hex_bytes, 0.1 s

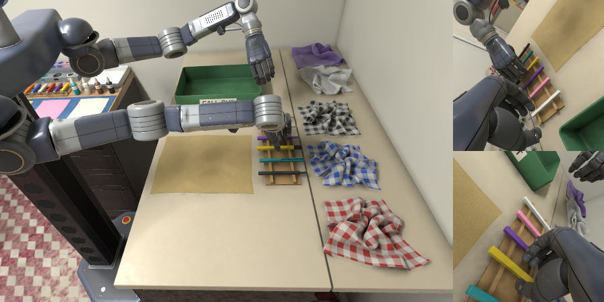R 117 598 643, 27 96 -1, 4 0 100, 26, tips 15 26 124, 21 67 125, 4 67 125, -12 68 122, -28 70 110. L 84 503 872, 28 96 -1, 4 0 100, 26, tips 15 -26 125, 21 -67 125, 4 -67 125, -12 -68 122, -28 -70 110. Base. Camera 641, -5 70 72, 100 7 0

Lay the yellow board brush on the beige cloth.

8127FA836800800800BAA800800800800800800800800800800800800800800800800800800800800800BBC800800800800800800800800800800800800800800800800800800
